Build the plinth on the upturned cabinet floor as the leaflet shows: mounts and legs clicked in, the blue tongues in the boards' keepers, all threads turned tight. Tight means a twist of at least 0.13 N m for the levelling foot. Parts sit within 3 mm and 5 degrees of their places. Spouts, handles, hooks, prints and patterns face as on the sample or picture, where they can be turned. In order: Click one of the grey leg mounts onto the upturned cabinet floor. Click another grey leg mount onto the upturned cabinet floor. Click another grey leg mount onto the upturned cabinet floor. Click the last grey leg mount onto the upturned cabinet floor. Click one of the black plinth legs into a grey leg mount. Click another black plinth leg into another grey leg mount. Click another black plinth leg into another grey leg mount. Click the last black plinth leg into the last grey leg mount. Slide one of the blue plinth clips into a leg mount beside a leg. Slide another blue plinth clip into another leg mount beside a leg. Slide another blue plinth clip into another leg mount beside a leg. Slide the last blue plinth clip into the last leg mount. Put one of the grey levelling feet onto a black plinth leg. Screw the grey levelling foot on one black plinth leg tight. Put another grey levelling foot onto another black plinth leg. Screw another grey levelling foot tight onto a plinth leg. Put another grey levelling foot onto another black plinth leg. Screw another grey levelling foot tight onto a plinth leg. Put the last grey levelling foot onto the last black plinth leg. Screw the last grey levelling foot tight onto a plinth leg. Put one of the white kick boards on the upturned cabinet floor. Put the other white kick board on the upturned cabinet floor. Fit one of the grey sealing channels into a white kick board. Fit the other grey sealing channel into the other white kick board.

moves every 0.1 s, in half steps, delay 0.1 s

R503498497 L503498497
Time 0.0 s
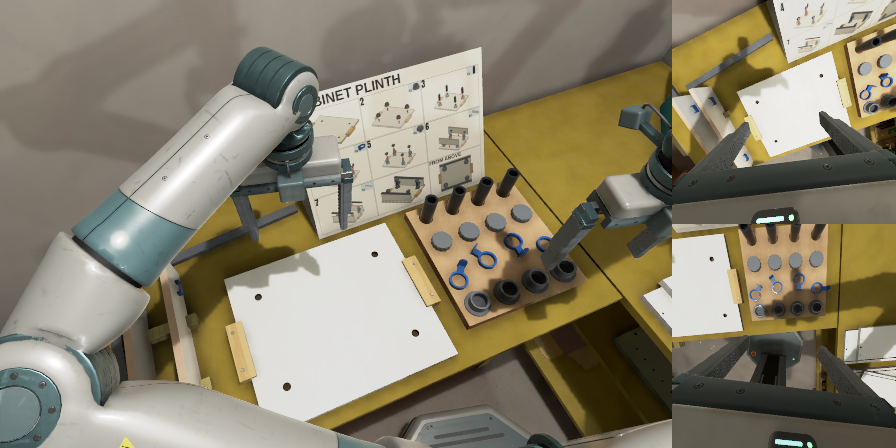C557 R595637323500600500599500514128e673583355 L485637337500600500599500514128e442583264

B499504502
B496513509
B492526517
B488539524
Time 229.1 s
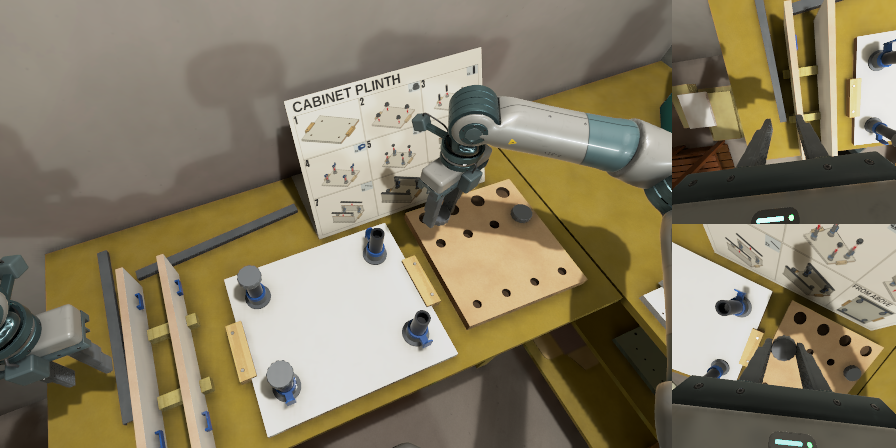C557 R548673366500600500574500567045e630617345 L403664288500600500593500538045e386596204

R419474477502452500500
R419476477502452500500
R419478477500450502500
R419480477500452502500
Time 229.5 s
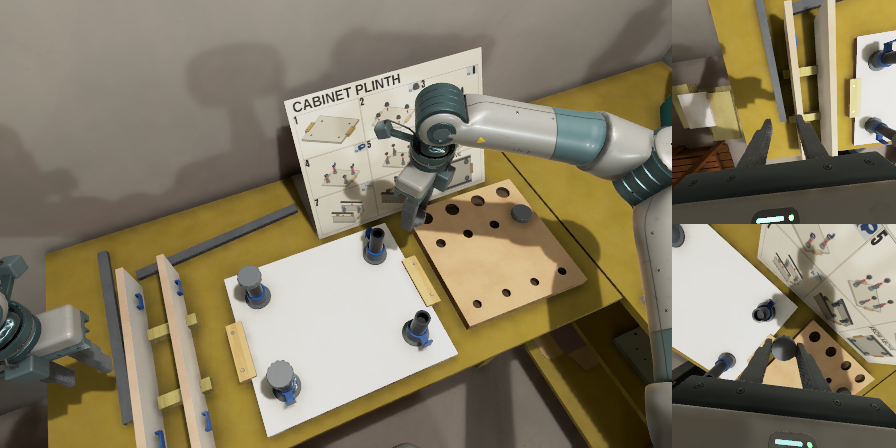C557 R536669363500600500556500583045e620616348 L403664288500600500593500538045e386596204

R421488477500456502500e421486508
R427496479502462500500e423492506
R446508483502474500500e444500505
R469516490
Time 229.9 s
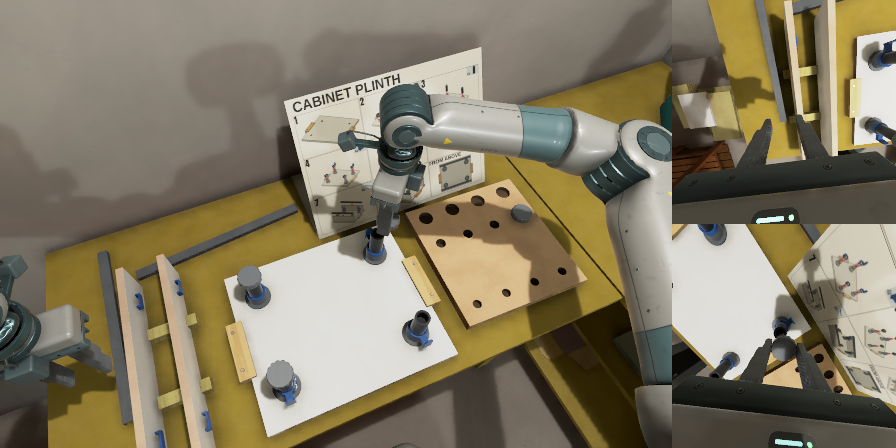C557 R523668360500600500534500594045e608614349 L403664288500600500593500538045e386596204

R489516496
R498510498500498502500
hold
hold
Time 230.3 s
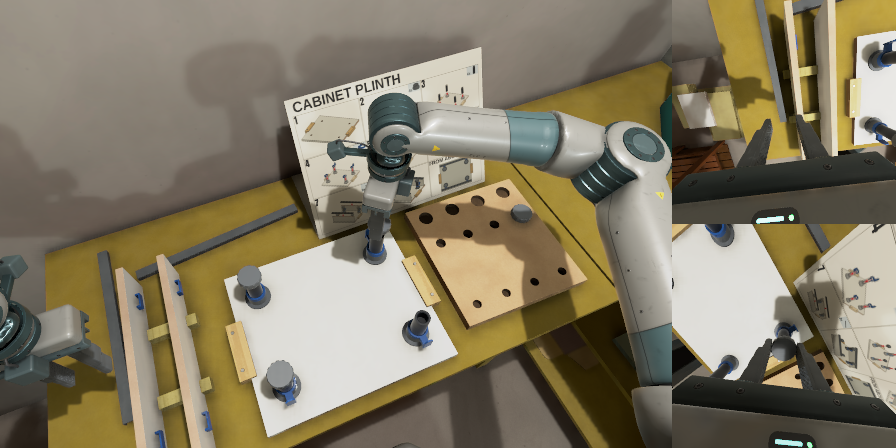C557 R520670359500600500530500595045e604615349 L403664288500600500593500538045e386596204

hold
R502502498500498500500
R502508498500492500500
R502514498500480500500
R502516498500472500500
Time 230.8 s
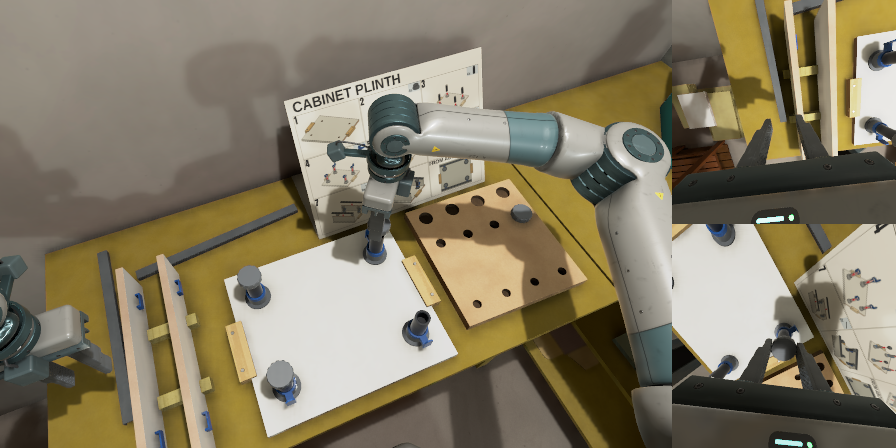C557 R520671359500600500529500596045e604615349 L403664288500600500593500538045e386596204

R502518498500476500500
R502518498500492500500
R502514498500538500500
R502506498500584500500
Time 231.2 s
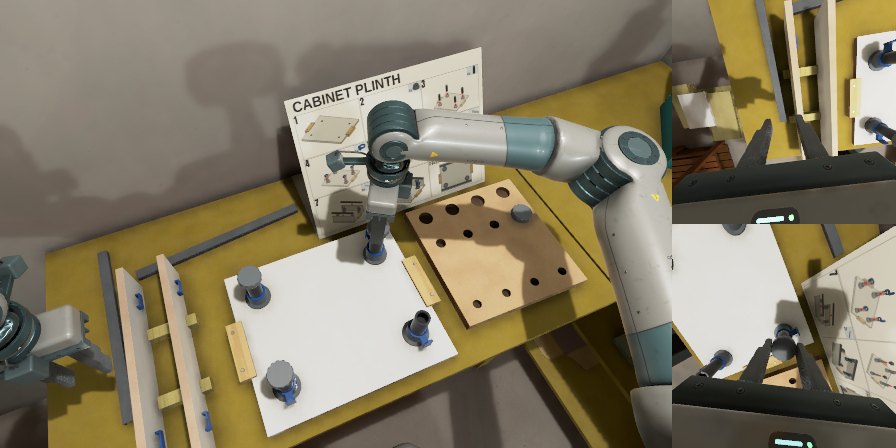C557 R520674359500600500518500598045e604618350 L403664288500600500593500538045e386596204

R502502498500618500500
R502502498500634500500
R502502498500640500500e496492499
R502502498500642500500
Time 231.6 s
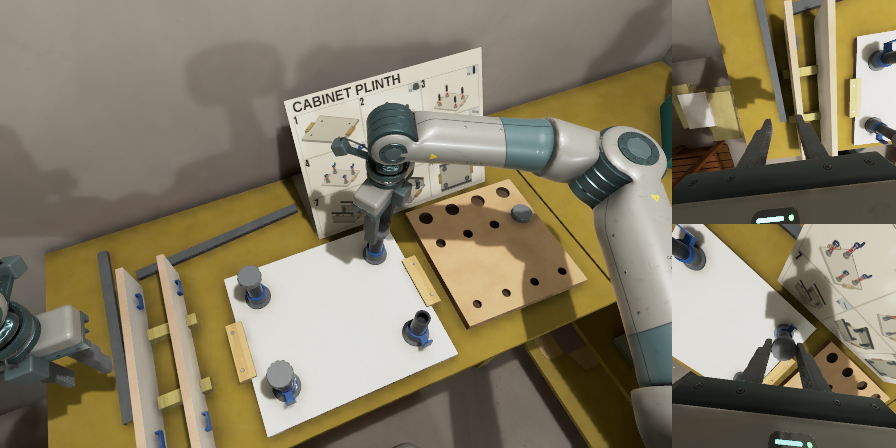C557 R520675359500600501565500576045e604617350 L403664288500600500593500538045e386596204

R502502498500642502500
R502502498500642502500
R502502498500642502500e502490498
R502502498500642502500
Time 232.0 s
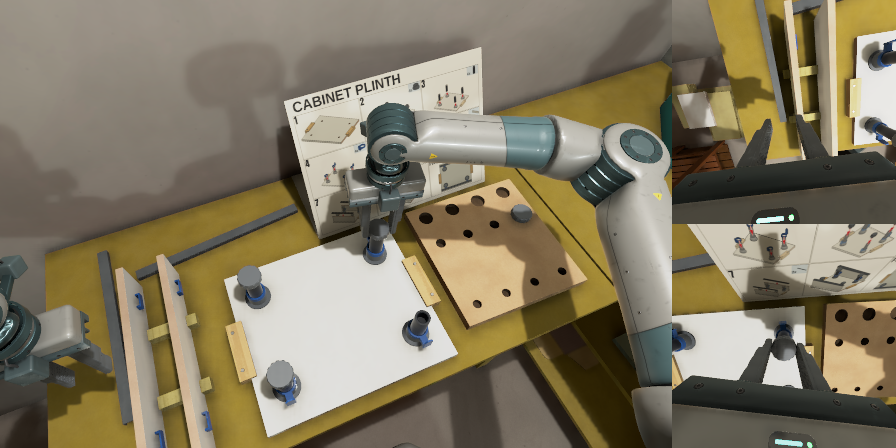C557 R520675359500600500600500507045e604615349 L403664288500600500593500538045e386596204

R502502498500644502500
R500502498500644500500
R500502498500642500500
R500502498500642502500e500486498
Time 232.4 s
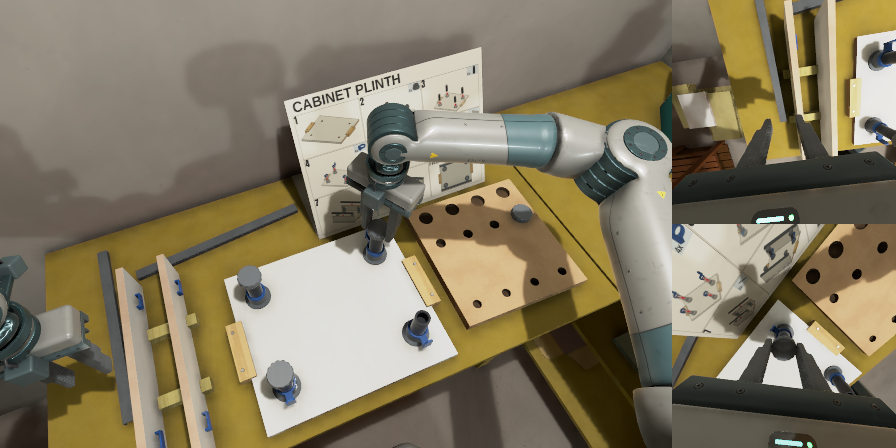C557 R520675359501600500567500426045e604613349 L403664288500600500593500538045e386596204

R500502498502642502500
R500502498502642502500
R500502498500642500500
R500502498500642500500
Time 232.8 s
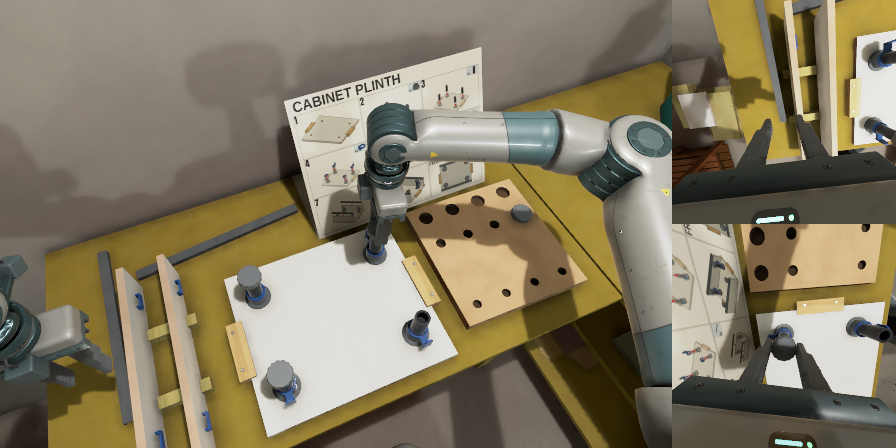C557 R520675359500600500504500400045e604611349 L403664288500600500593500538045e386596204

R500502498502642500500
R502502498502642500500
R502502498502642500500e496484497
R502500500500642500500
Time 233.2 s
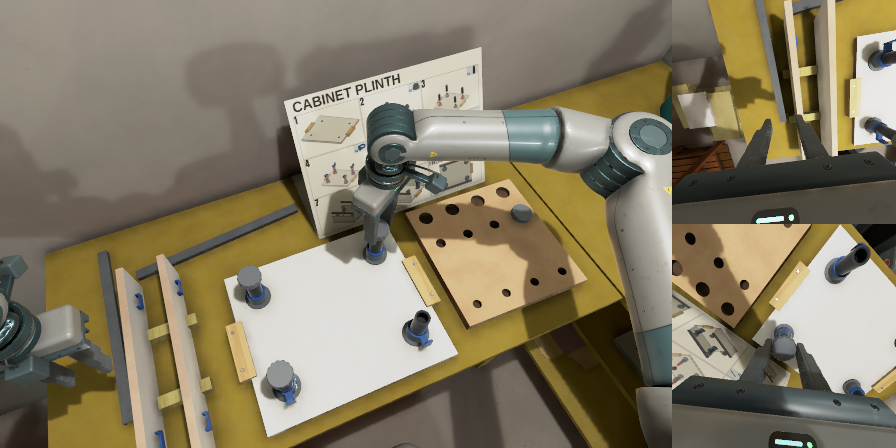C557 R520675359500600500432500427045e605609349 L403664288500600500593500538045e386596204

R502500500500642500500
R502500500502644500500
R502500498502642500500
R502500498502642500500e493482496
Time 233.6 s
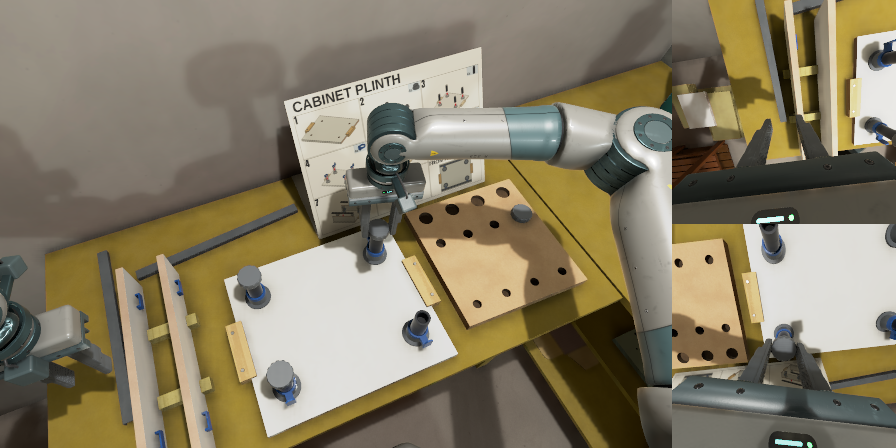C557 R520675359500600500400500498045e605606348 L403664288500600500593500538045e386596204

R502500500500640500500
R502500500500640500500
R502500498500640500500e495478495
R502500498500634500500
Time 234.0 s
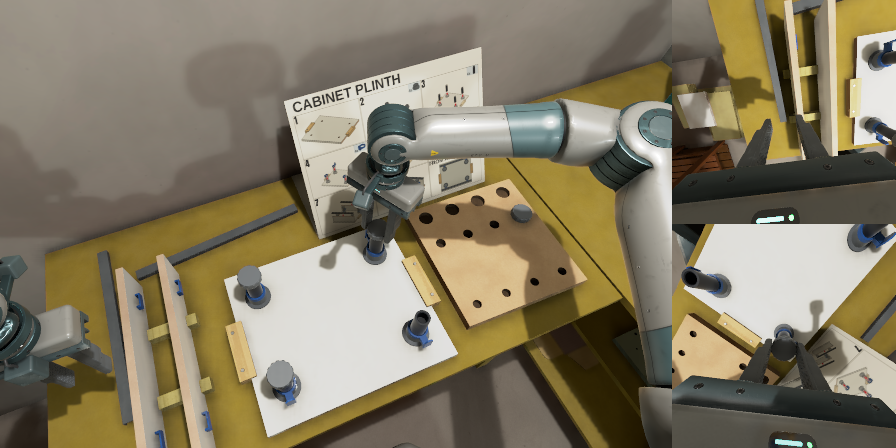C557 R520675359500600500429500570045e605603347 L403664288500600500593500538045e386596204

R502500498500598500500
hold
hold
hold
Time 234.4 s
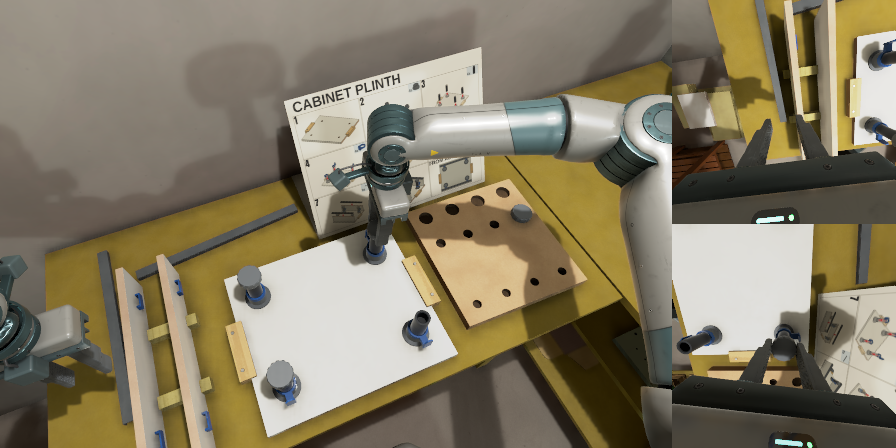C557 R520675359500600500481500598045e604600346 L403664288500600500593500538045e386596204

hold
hold
R502500498500500500510
R502500498500500500509
hold
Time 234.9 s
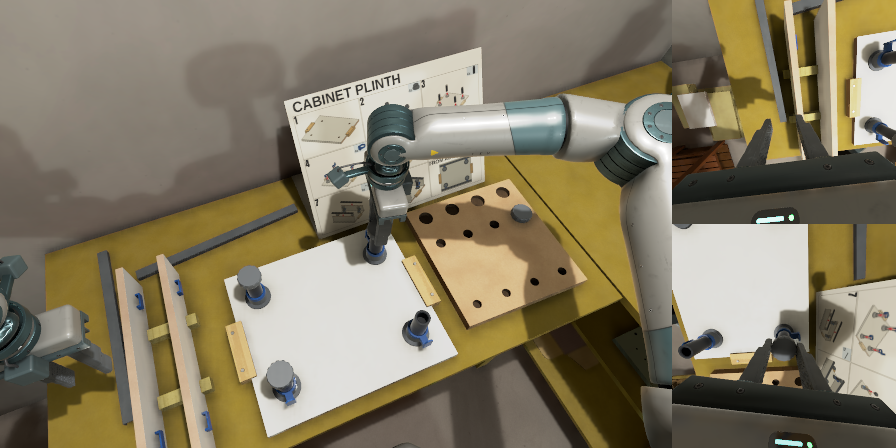C557 R520675359500600500484500599046e604600346 L403664288500600500593500538045e386596204

hold
R502498498500476500500
R502498498500432500500
R504498499500390500500
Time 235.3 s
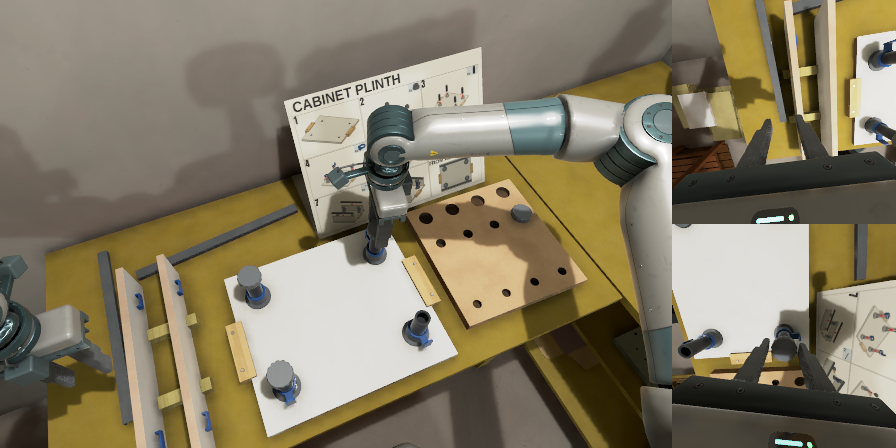C557 R520675359500600500481500598054e604600347 L403664288500600500593500538045e386596204

R504498501500366500500
R502498500500356500500
R502498498500354500500e495520505
R502498498500352500500
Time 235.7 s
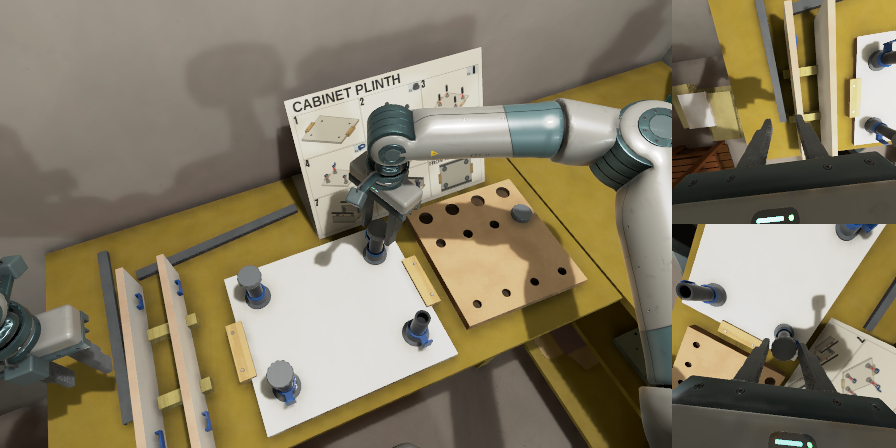C557 R520675359500600500418500557054e604605348 L403664288500600500593500538045e386596204

R502498498500352500500
R502498498500352500500
R502498498500354500500
R502500498500354500500e497516504
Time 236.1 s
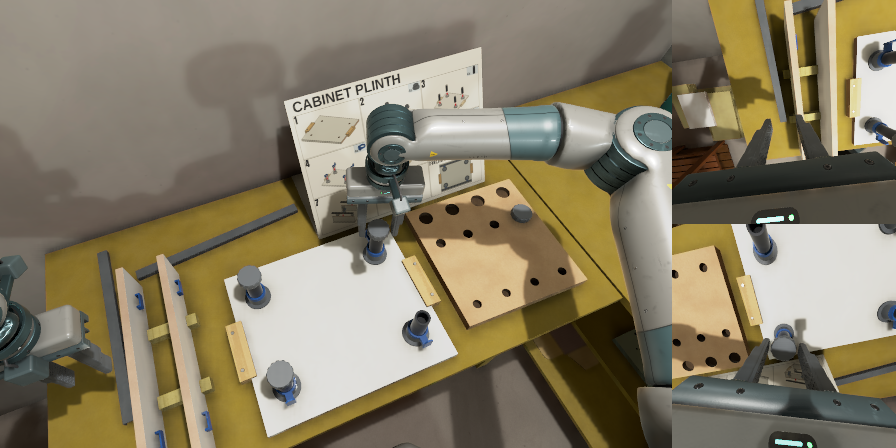C557 R520675359500600500401500487054e605607348 L403664288500600500593500538045e386596204

R502500498500352500500
R502498498500352500500
R502498498500352500500
R502498498500352500500
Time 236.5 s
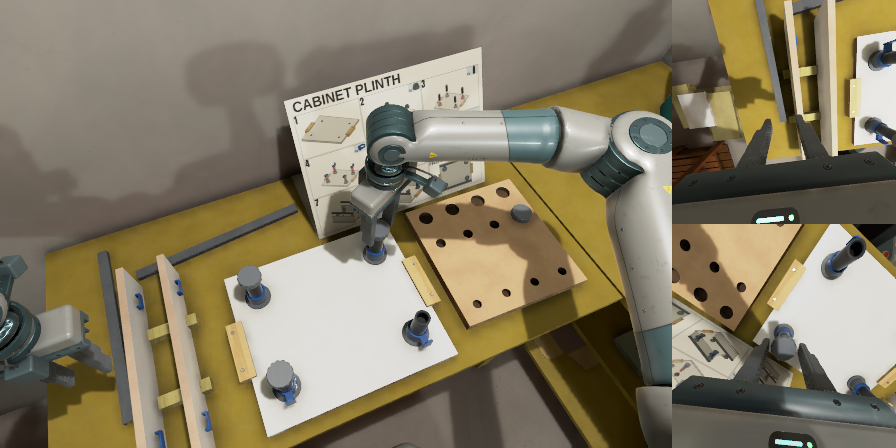C557 R520675359500600500443500418054e604609349 L403664288500600500593500538045e386596204

R502498498500352500500
R502498498500352500500
R502498498498354500500e498512502
R502500498498354500500
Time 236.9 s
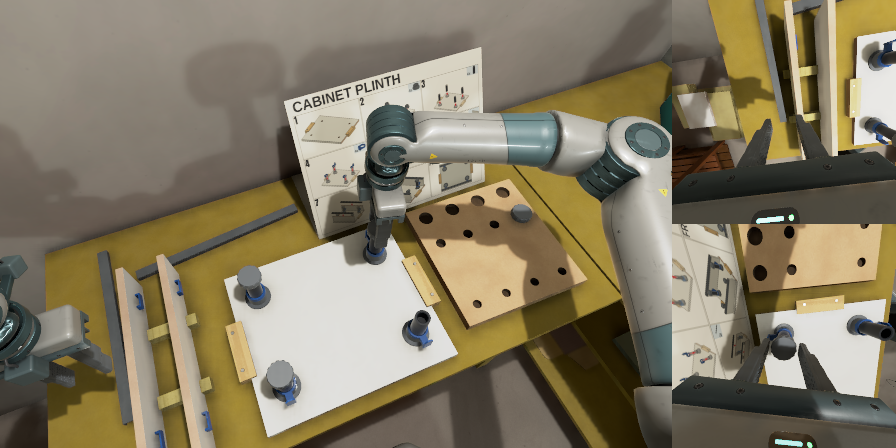C557 R520675359500600501522500403054e605612349 L403664288500600500593500538045e386596204

R502498500500352500500
R502498500500352500500
R502498498500352500500
R502498498500352500500
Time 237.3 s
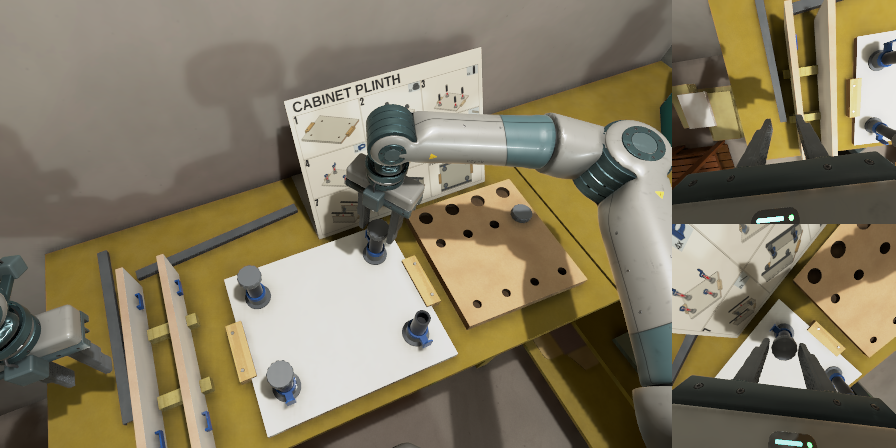C557 R520675359500600500587500451054e604614349 L403664288500600500593500538045e386596204

R502500498500352500500e496510501
R502498498500352500500
R504498499500354500500
R504498499500378500500
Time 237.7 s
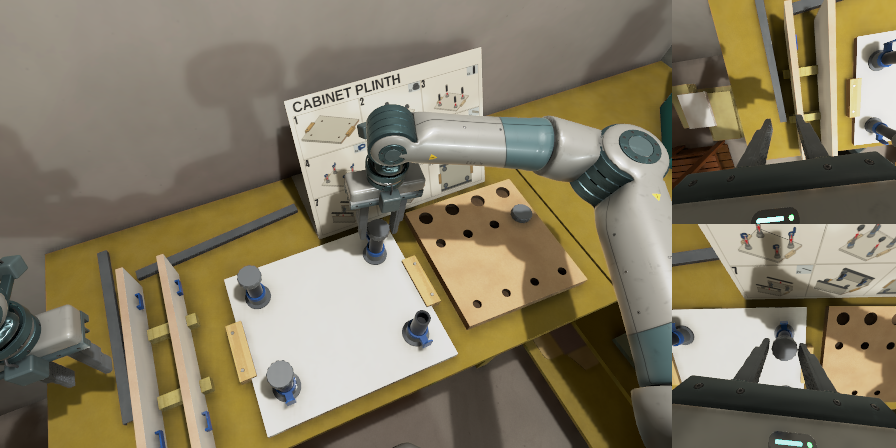C557 R520675359500600500595500532054e604616350 L403664288500600500593500538045e386596204

R504498499500422500500
R502498498
hold
R502498498500496500488
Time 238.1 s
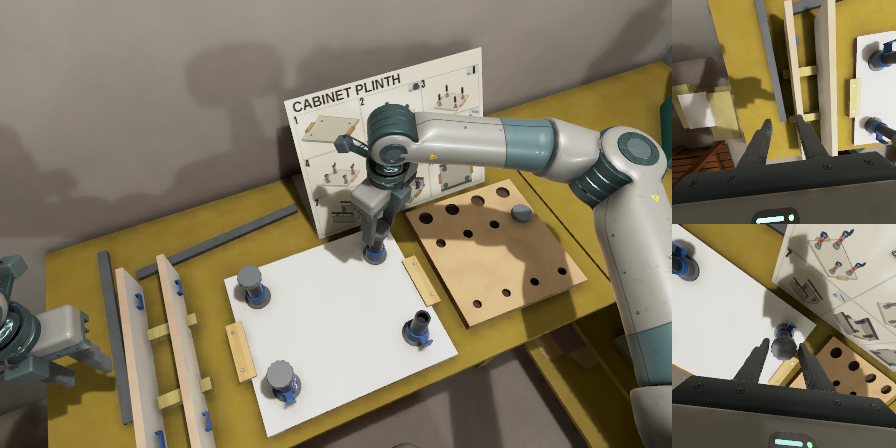C557 R520675359500600500565500576054e604617350 L403664288500600500593500538045e386596204

hold
hold
hold
R502498498500526500497
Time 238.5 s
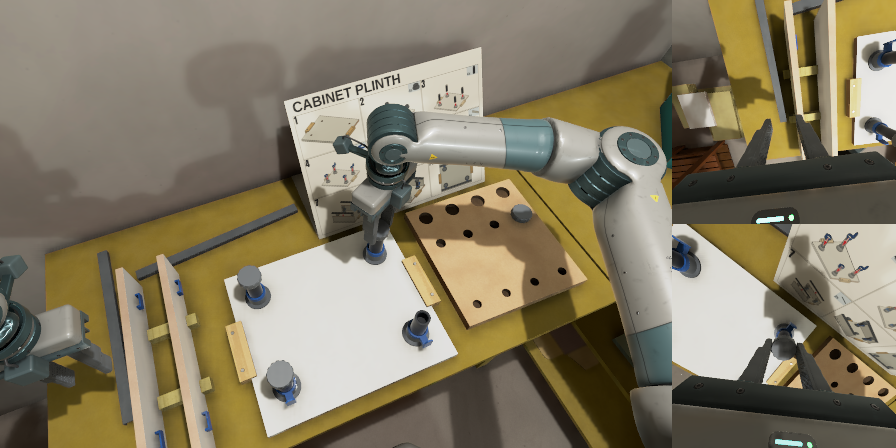C557 R520675359500600500564500577044e604617350 L403664288500600500593500538045e386596204

R502500498500570500497
R502500498500610500497e496490499
R502500498500634500497
R502500498500644500497
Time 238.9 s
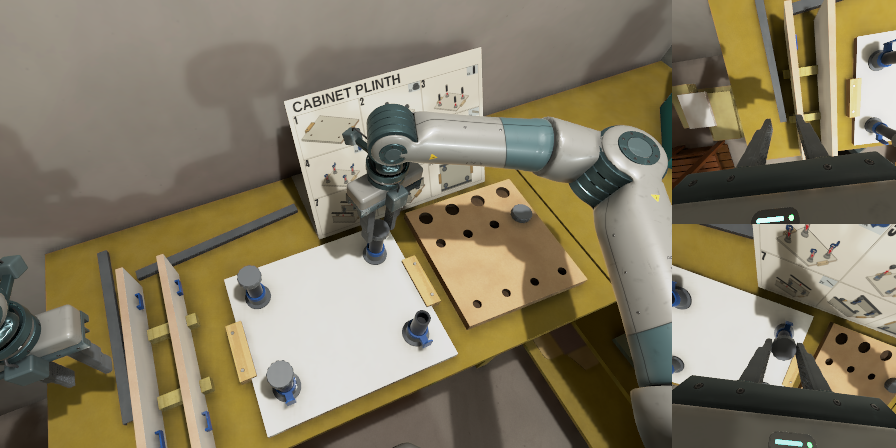C557 R520675359500600500589500546044e604617350 L403664288500600500593500538045e386596204

R502500498500646500497
R502500498500648500497
R502500498500648500497
R502500498500648500497e500486498
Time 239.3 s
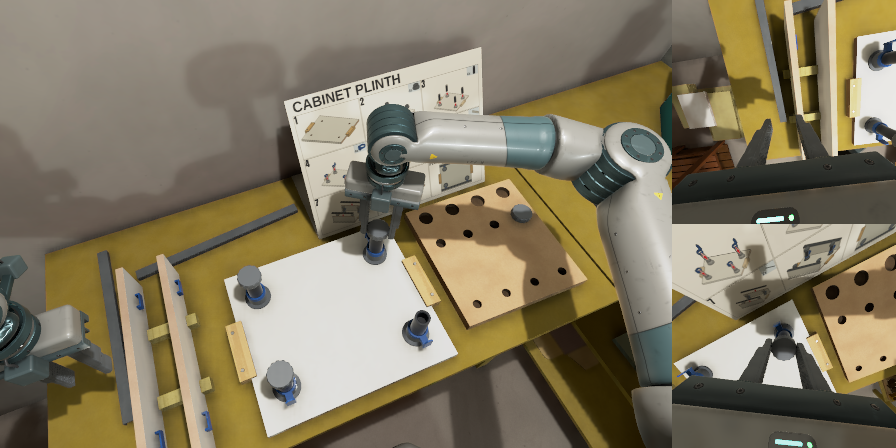C557 R520675359500600500590500456044e604615349 L403664288500600500593500538045e386596204

R502500498500648500497
R502500498500648500497
R502500498500648500497
R502500498500646500497
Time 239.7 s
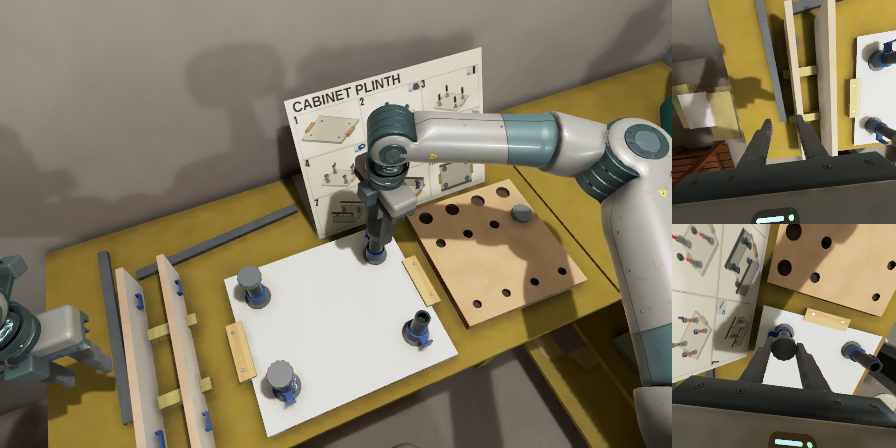C557 R520675359500600500538500407044e605613349 L403664288500600500593500538045e386596204

R502500498500646500497
R502500498500648500497e496482497
R502500498500648500497
R502500498500648500497
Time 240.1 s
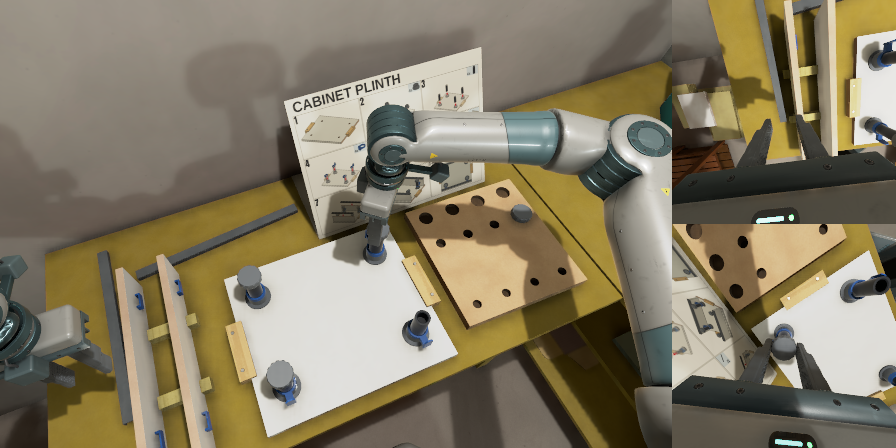C557 R520676359500600500457500410044e605611349 L403664288500600500593500538045e386596204

R502500498500648500497
R502500498500648500500
R502500498500648500497
R502500498500648500497
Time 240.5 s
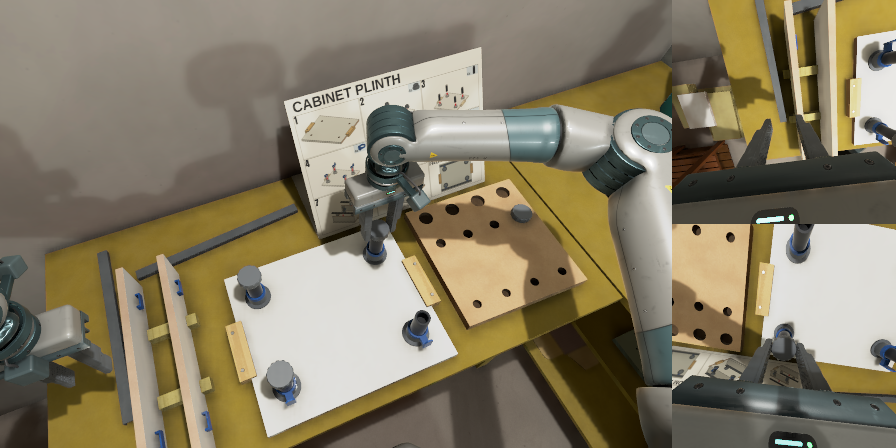C557 R520676359500600500404500471044e605608348 L403664288500600500593500538045e386596204

R502500498500648500497e495482497
R502500498500646500497
R502500498500646500500
R502500498500648500497
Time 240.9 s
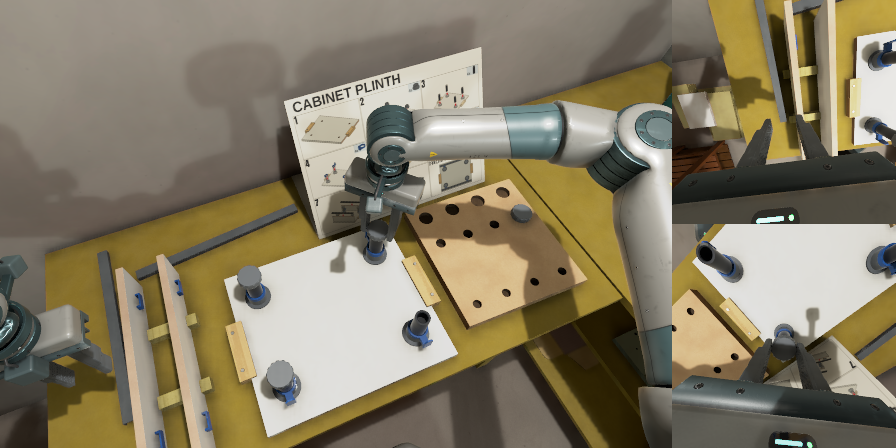C557 R520676359500600500414500552044e604605348 L403664288500600500593500538045e386596204

R502500498500648500497
R502500498500624500497
R502500498500578500497
hold
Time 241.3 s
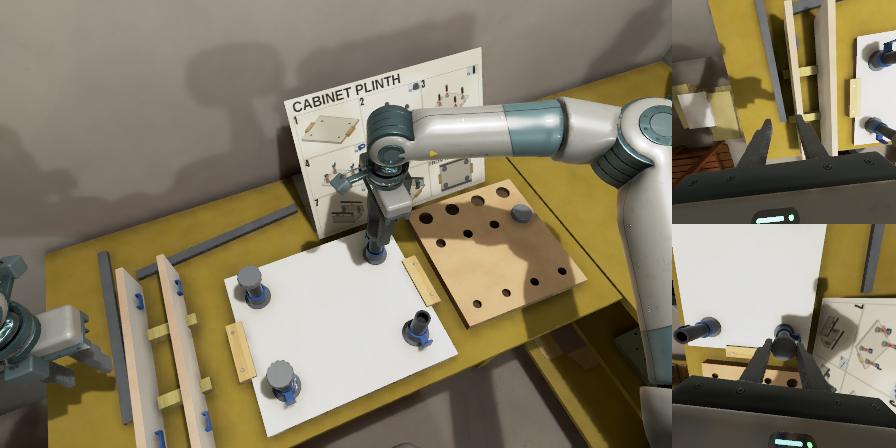C557 R520676359500600500478500598044e604602347 L403664288500600500593500538045e386596204

hold
hold
hold
R502498498500500500510
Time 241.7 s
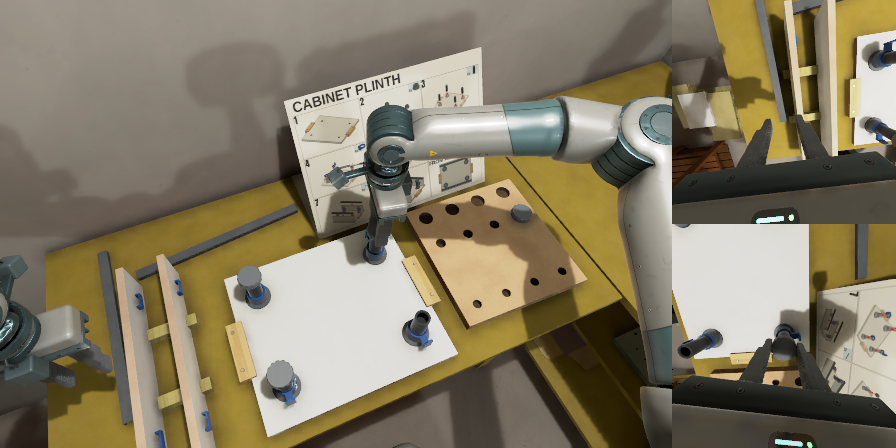C557 R520676359500600500483500599044e604602347 L403664288500600500593500538045e386596204

R502498498500500500509
hold
hold
R502498498500494500500
R502498498500454502500e498506502
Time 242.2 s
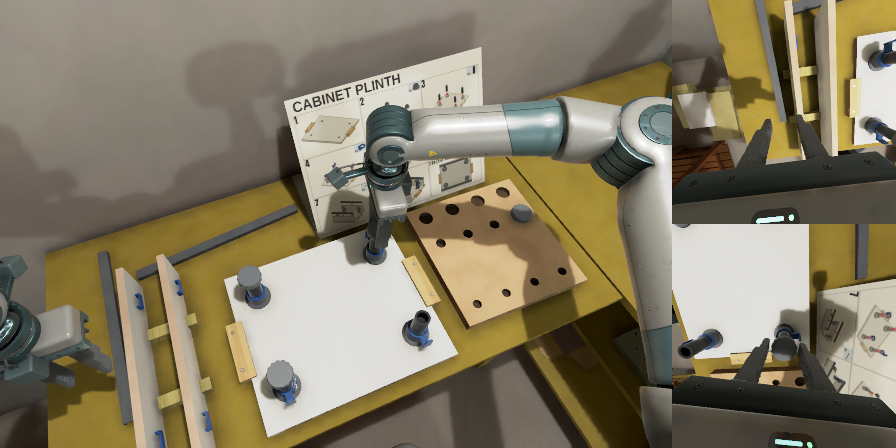C557 R520676359501600500483500599053e604602347 L403664288500600500593500538045e386596204

R502498498500410502500
R502500498500376502500
R502500498500360500500
R502500500502354500500
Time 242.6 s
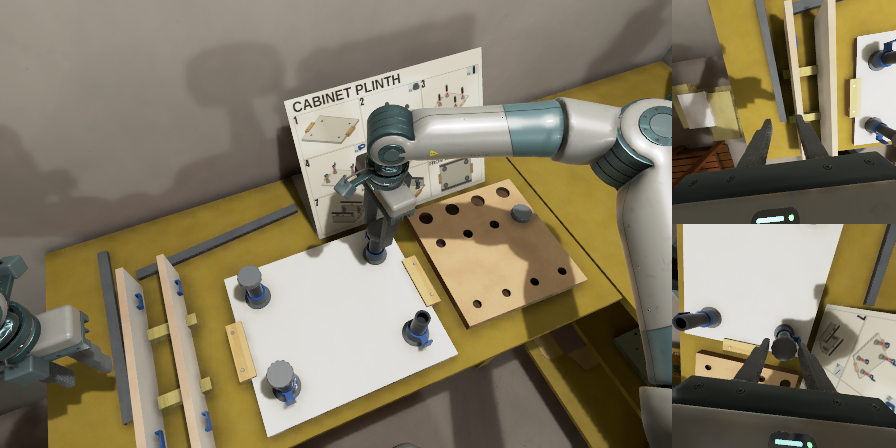C557 R520676359500600499447500585053e604603347 L403664288500600500593500538045e386596204

R502498500502352500500e499518504
R502498498500352500500
R502498498500352500500
R502498498500354500500
